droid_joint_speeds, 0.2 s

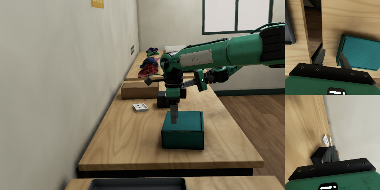R joints 75 63 -98 105 -12 -39 11, 727 -343 951, 96 9 -26, 26 3 97, 0. L joints 98 23 -108 66 103 -79 40, 737 167 952, 0 -1 -100, -1 -100 1, 48. Torso joints 625. Base. Camera 660 1161 1316, 18 -95 -26, -98 -18 -5

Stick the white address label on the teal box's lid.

[-0.07, -0.36, 0.06, 0.26, 0.16, -0.69, -0.16, 1.00, 0.00, 0.00, 0.00, 0.00, 0.00, 0.00, 0.00, 0.56, 0.000, 0.000, 0.000, 0.00]
